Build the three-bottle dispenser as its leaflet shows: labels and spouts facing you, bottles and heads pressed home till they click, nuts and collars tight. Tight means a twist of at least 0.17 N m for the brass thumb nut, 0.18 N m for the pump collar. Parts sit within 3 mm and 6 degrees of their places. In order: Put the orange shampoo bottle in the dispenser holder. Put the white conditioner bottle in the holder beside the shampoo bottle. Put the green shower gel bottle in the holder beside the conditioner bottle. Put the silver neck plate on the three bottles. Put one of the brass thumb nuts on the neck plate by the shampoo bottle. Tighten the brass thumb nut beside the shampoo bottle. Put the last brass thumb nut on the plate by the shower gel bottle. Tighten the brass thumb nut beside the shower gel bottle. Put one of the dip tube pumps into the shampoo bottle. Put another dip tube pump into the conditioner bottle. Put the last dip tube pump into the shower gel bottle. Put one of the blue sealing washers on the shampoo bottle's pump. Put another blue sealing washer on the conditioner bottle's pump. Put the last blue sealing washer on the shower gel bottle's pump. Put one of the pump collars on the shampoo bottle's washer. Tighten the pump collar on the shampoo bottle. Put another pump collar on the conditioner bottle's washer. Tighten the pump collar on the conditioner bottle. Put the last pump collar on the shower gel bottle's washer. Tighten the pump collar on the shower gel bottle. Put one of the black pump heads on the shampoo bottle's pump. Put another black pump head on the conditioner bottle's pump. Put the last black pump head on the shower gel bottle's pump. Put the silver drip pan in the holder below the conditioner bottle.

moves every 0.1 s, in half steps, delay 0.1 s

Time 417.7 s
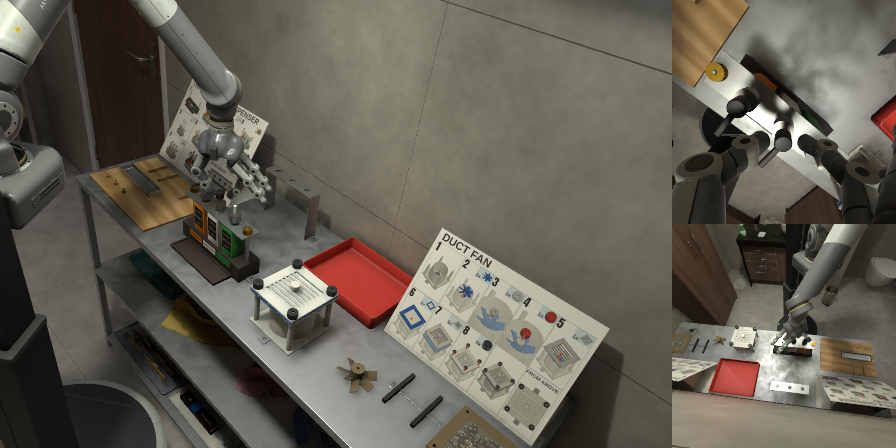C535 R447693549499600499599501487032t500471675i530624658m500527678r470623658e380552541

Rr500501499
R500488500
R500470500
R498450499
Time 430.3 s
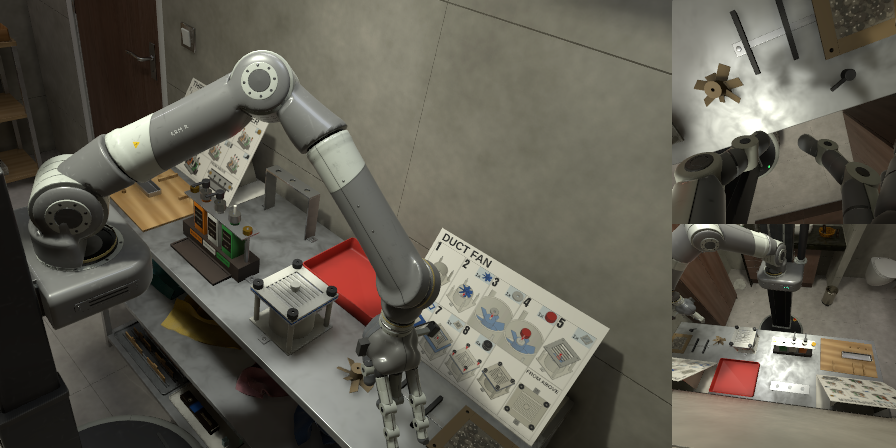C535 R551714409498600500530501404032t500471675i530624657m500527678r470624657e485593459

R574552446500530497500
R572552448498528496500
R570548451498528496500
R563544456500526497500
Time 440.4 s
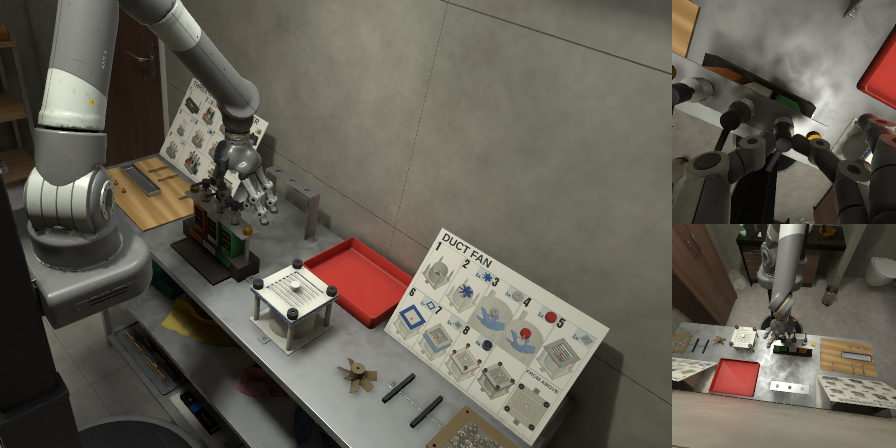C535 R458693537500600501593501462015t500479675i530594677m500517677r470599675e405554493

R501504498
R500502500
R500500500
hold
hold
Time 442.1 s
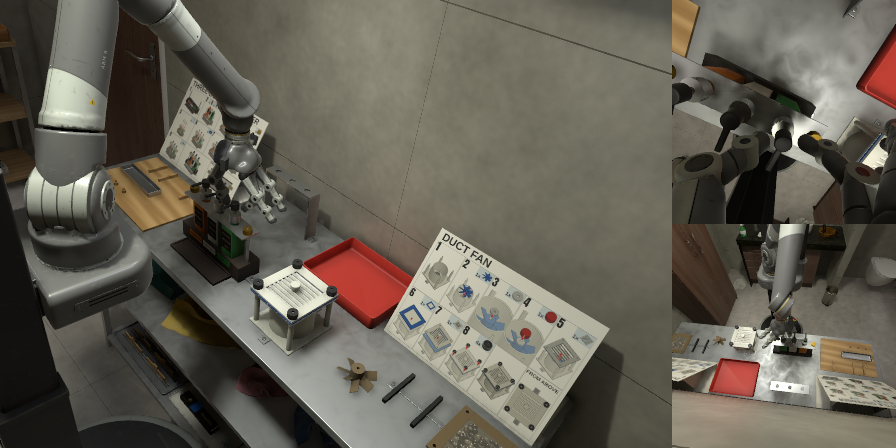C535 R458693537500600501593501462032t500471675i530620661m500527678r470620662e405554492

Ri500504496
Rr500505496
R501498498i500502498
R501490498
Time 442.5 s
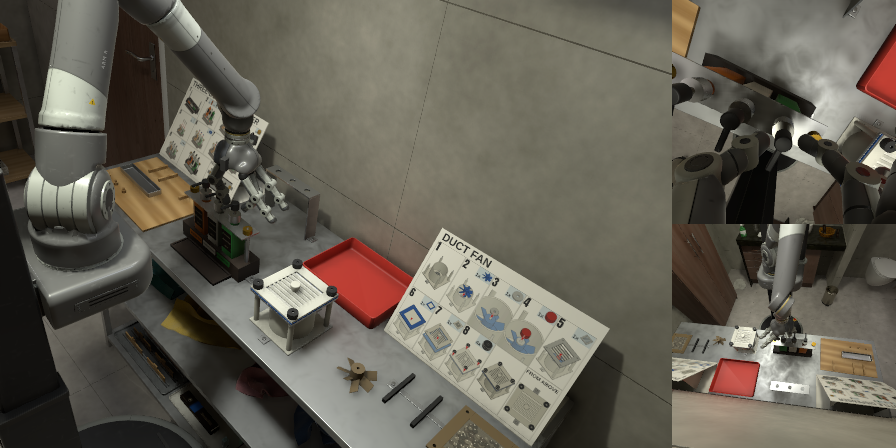C535 R458693537500600501593501462033t500471675i530624657m500527678r470621660e405554492

R498480499r500504496
R498472499
R500470500
R502480501r500504496
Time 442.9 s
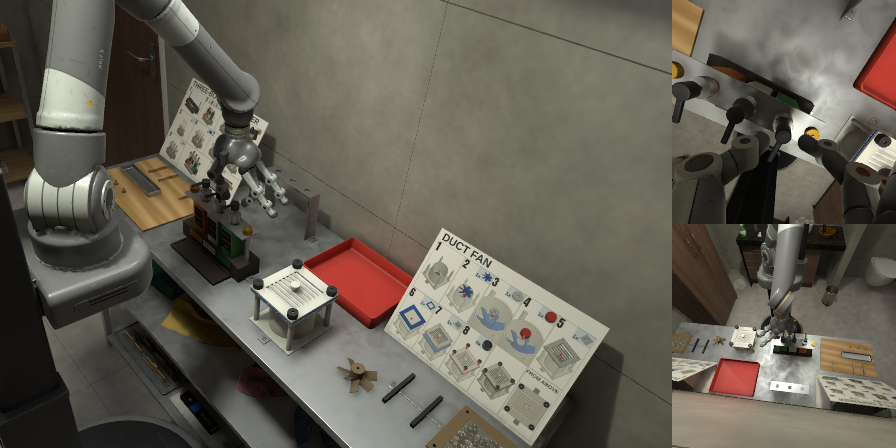C535 R458687537500600501593501462033t500471675i530624657m500527678r470621660e404551488

R500494500
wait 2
Rt500499501m500501501r500503497
Rt500491504i500496504m500509503r500499501
Rt500470507i500485512m500529506r500492506
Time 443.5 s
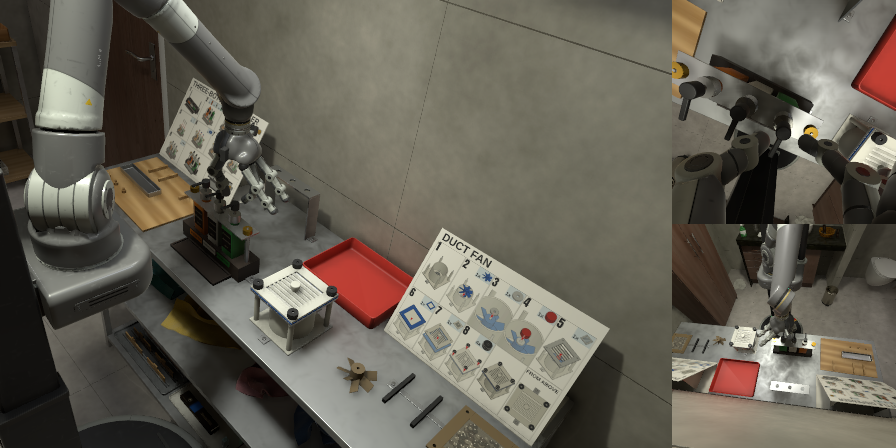C535 R458687537500600501593501462037t500469677i530624657m500529679r470621661e404551488

Rt500451504i500474518m500544504r500481513
Rt500447497i500472517m500553497r500473515
Rt500463495i500479511r500477512
Rt500479495m500521495
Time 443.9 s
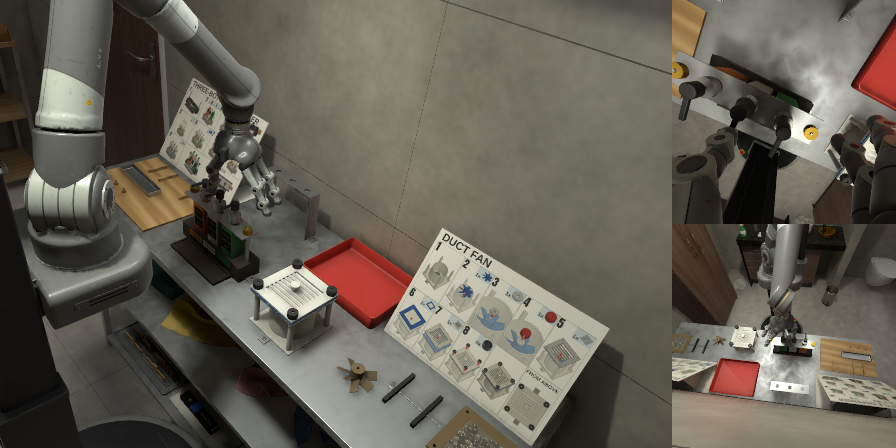C535 R458687537500600501593501462142t500418679i530595676m500583681r470596676e404551488

Rt500488496r500495502
hold
R500498500t500501498i500495500m500496499r500495500
R495484503498496499500t500511499i500487500m500488500r500488500
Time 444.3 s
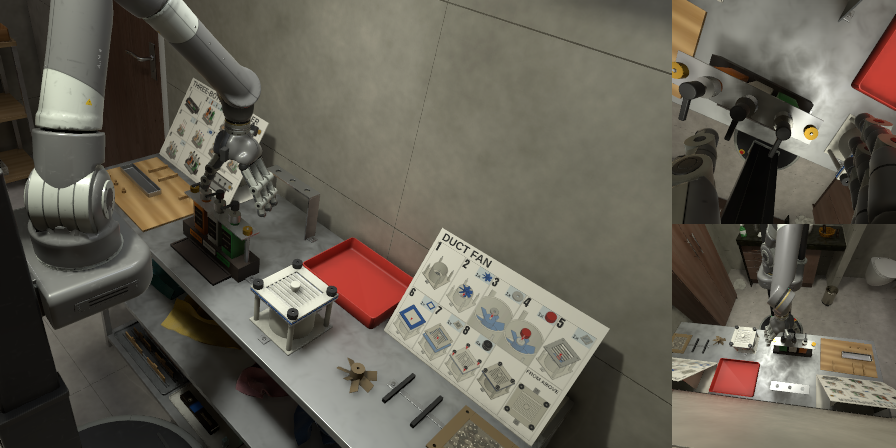C535 R458686537500600501593500463152t500410676i530588678m500587679r470587678e404551488

R486470512498490499500r500488500
R469464526501484498500t500510499i500489499m500489499r500489499
R453468542502480497500t500508500i500489500m500490500r500489500
R441478555501480498500t500507500i500488500m500489500r500489500
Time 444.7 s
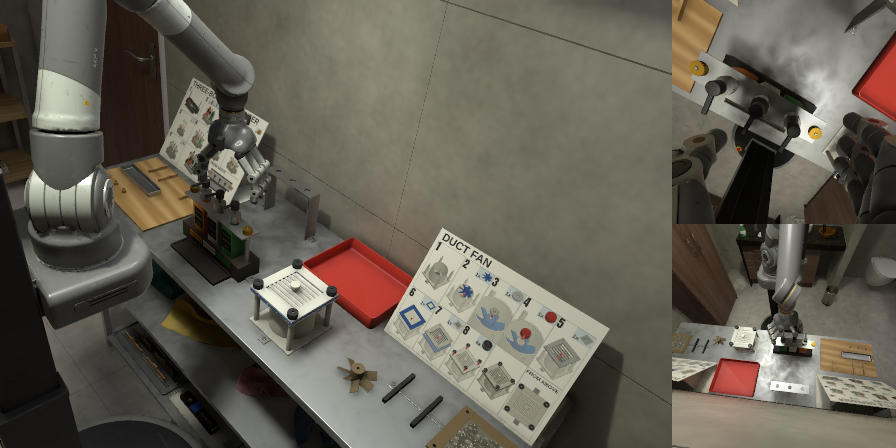C535 R452680543501600502596499473129t500422676i530574678m500574678r470574678e401549483

R434488560501478498500t500506500i500488500m500488500r500488500
R433494562501478498500t500507500i500488500m500489500r500488500
R433498562501480498500t500508500i500488500m500489500r500488500
R432504563502480497500t500508500i500488500m500488500r500488500
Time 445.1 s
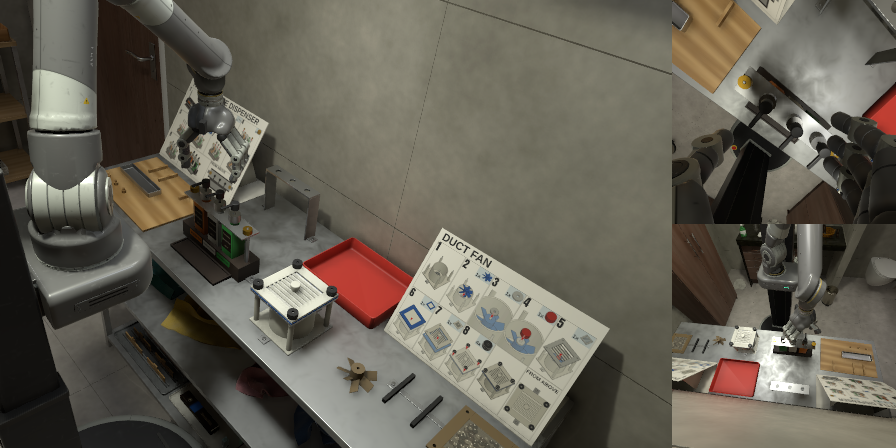C535 R437678556502600502599498489108t500429676i530559678m500561678r470559678e396550485

R432510563502480497500t500509500i500488500m500489500r500488500e468516528
R433516559501482498500t500510500i500488500m500488500r500488500
R433520559501480498500t500511500i500488500m500488500r500488500
R435526558502480497500t500511500i500488500m500488500r500488500
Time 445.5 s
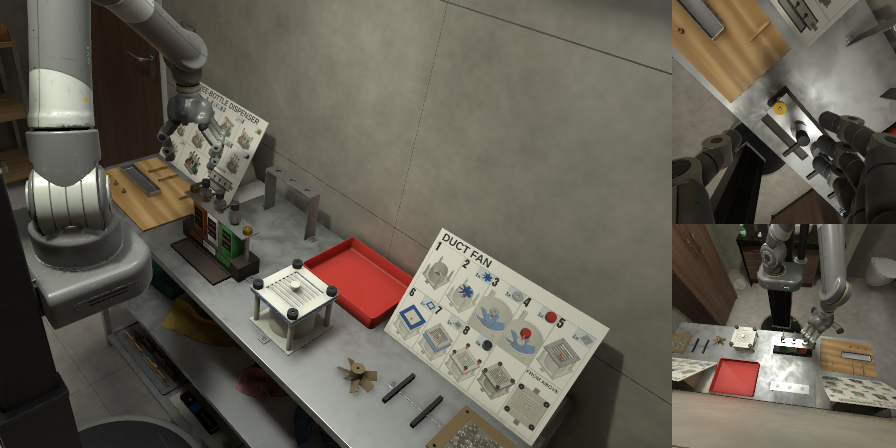C535 R420682572505600504600495506081t500441676i530543678m500545678r470543678e389555493

R437530560502480497500t500511500i500488500m500488500r500488500
R437536557501480498500t500510500i500488500m500488500r500488500
R438540555501480498500t500511500i500488500m500488500r500488500
R442542553504480498500t500512500i500488500m500487500r500488500
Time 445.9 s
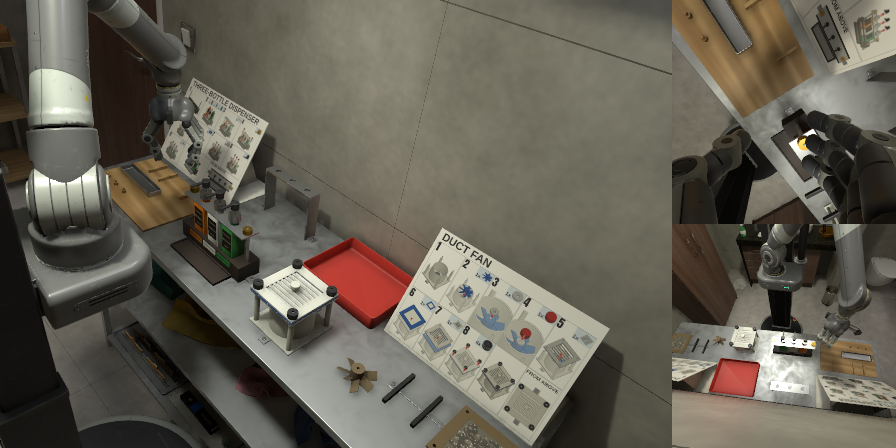C535 R408689583506600504598493519058t500451676i530531678m500532678r470531678e383562502

R442544553504480498500t500512500i500488500m500487500r500488500
R442548553502480497500t500512500i500495500m500494500r500495500
R443550552502482497500t500513500i500495500m500494500r500494500
R443552549502482497500t500513500i500497500r500497500
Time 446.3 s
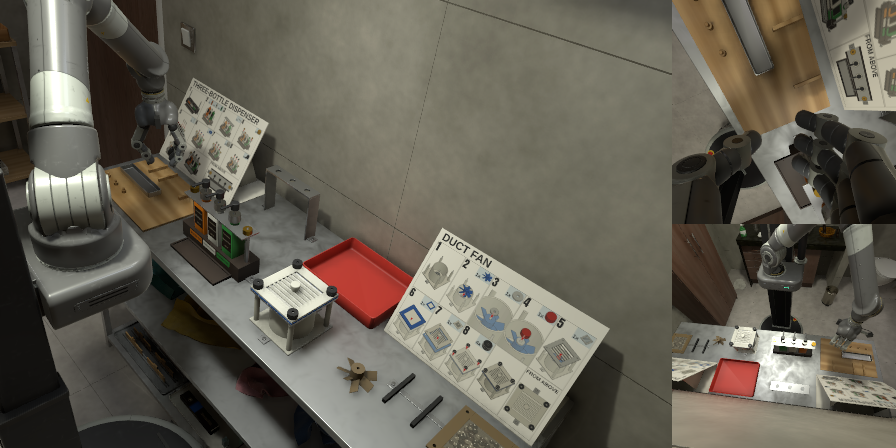C535 R395700595508600506594491534034t500464677i530521678m500522678r470521678e377572512

R443550549502480497500t500514499
R443550552502480497500t500503498i500498499m500497499r500498499
R445550553502480497500t500508497i500495498m500495498r500495498
R444550550502480497500t500502500i500499500m500499500r500499500
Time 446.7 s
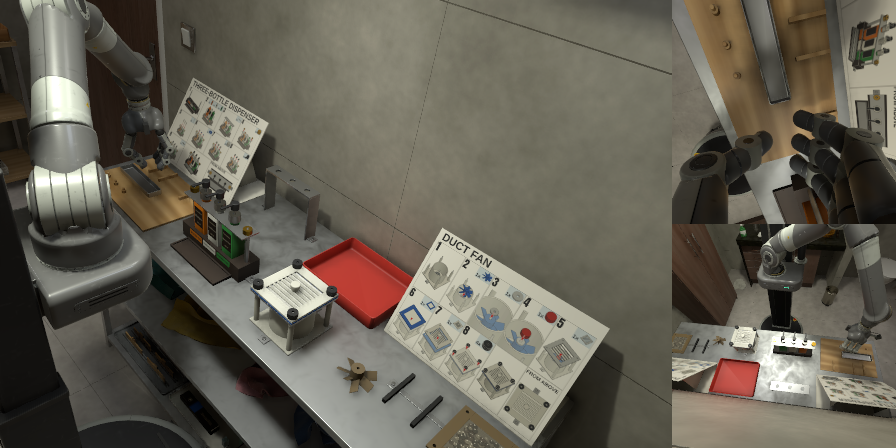C535 R381712608509599508586488549018t500476675i530517677m500517677r470517677e372585520

R444550550502482497500t500508498i500497499m500497499r500497499
R443550552502482497500t500513496i500495498m500495498r500495498
R446550552501482498500t500501501i500502501m500502501r500502501
R450546547500482497500t500499501i500501501m500501501r500501501
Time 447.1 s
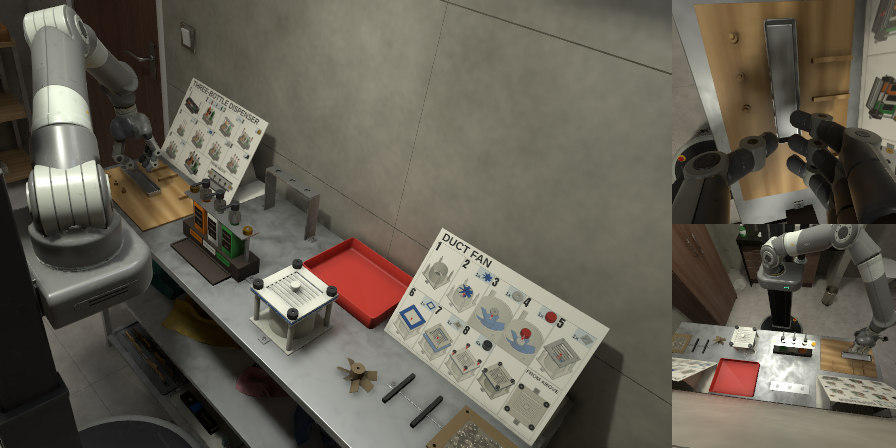C535 R370722617510599509579486559007t500484673i530514676m500514677r470514676e367601528

R458540540502484497500t500495503i500504502m500505502r500505502
R465530531503488500500
R475520521501492498500m500502500
R488510511r500501500
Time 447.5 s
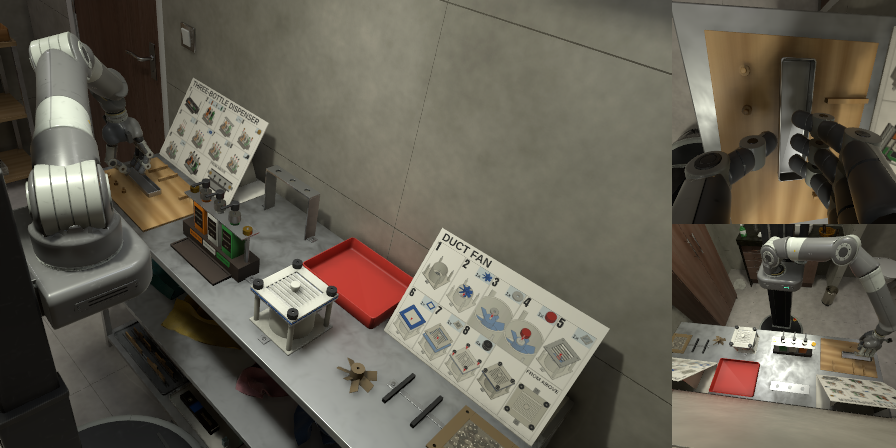C535 R362729625512599510573485566016t500479676i530518678m500518678r470518678e365614532

R498502503i500501500
hold
hold
hold
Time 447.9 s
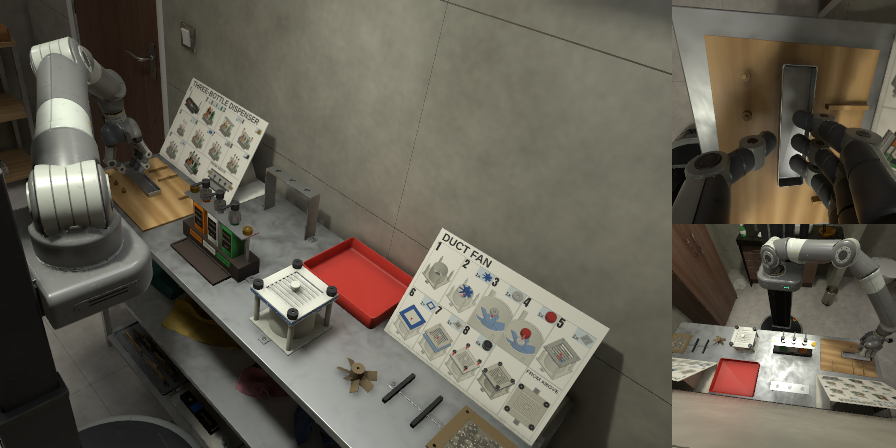C535 R362730625512599510573485567016t500479676i530518678m500518678r470519678e365614532

hold
R499512502502498501500
R499524502
R499532502
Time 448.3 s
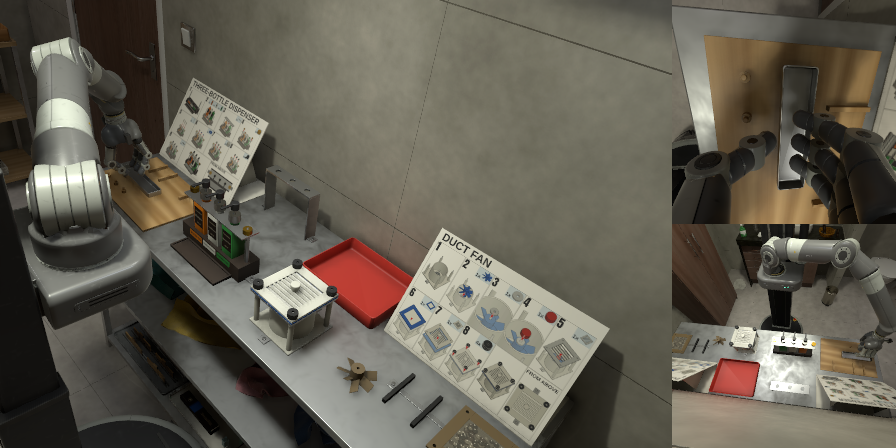C535 R361732625511599511572484567016t500479676i530518678m500518678r470519678e365616532

R499530502
R500524500
R502516501
hold
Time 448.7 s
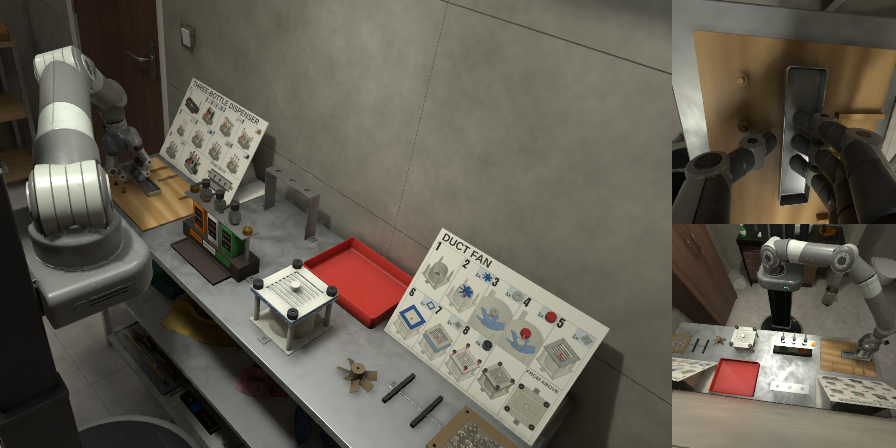C535 R361738626511599511572485567016t500479676i530518678m500518678r470519678e365620533

R500502500
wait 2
R501500498t500504500i500495500m500495500r500495500
hold
Rt500504500i500495500m500495500r500495500
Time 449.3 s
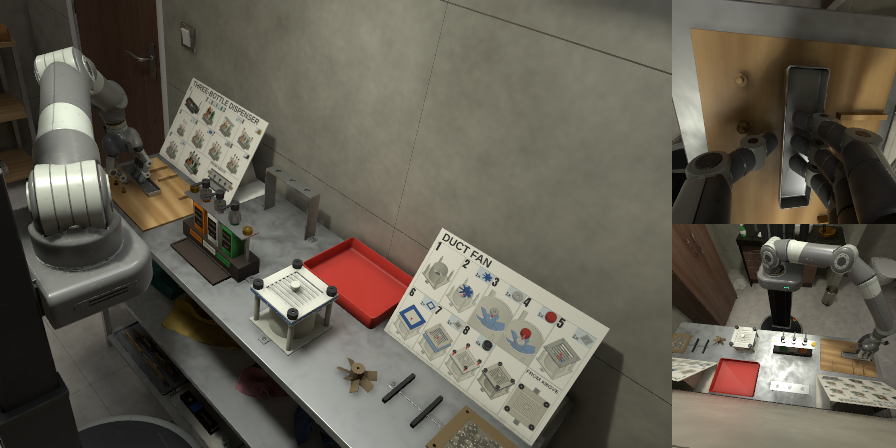C535 R361738625511599511572485567011t500482676i530515678m500515678r470516678e365620533

Rt500504500i500495500m500495500r500495500
Rt500504500i500495500m500495500r500495500
Rt500504500i500495500m500495500r500495500
Rt500504500i500495500m500495500r500495500
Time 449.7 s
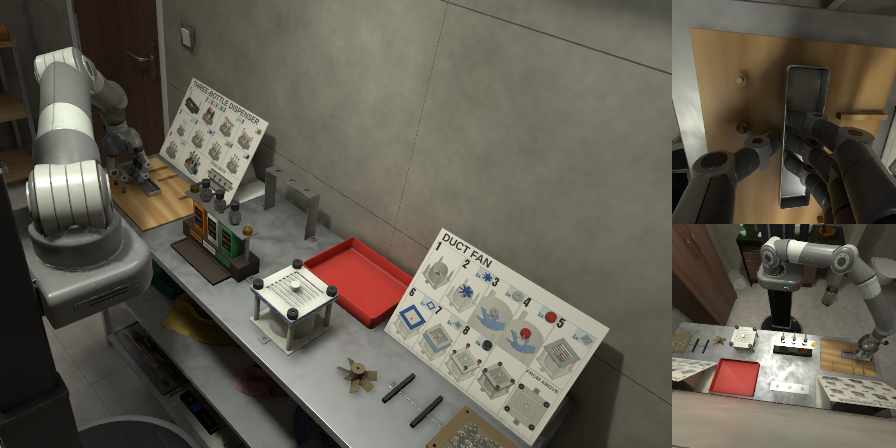C535 R361738626511599511572484567001t500486676i530510678m500510678r470510678e365620533

Rt500501500i500499500m500499500r500499500
Rt500505497i500497498m500498498r500497498
Rt500511495i500495497m500495497r500495497
Rt500514494i500493497m500493497r500493497
Rt500513494
R500494500
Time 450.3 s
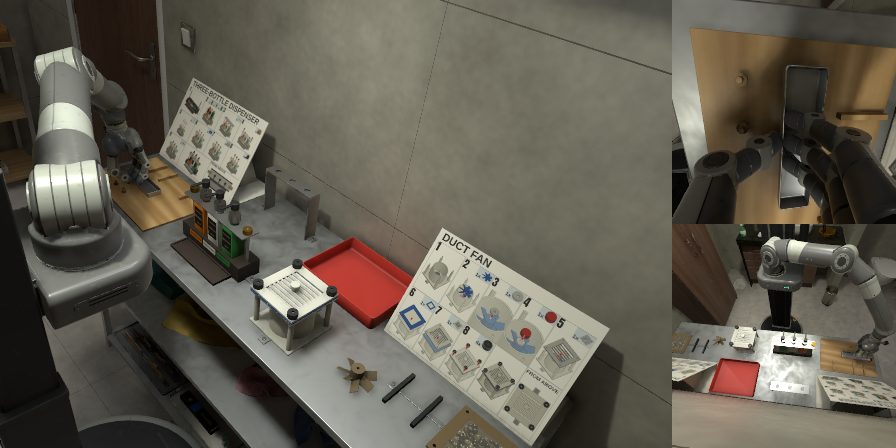C535 R361738625511599511572484567000t500487675i530509678m500509678r470509678e365620533

R500486500i500493497m500493497r500493497
R500474500
R500464500
R500462500
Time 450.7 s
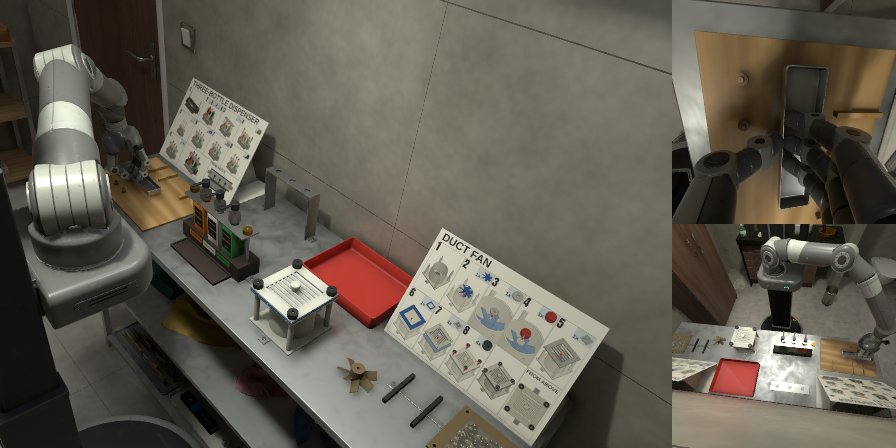C535 R361734626511599511572484567000t500488675i530509678m500509678r470509678e365617532

R500466500
R501476498
hold
hold
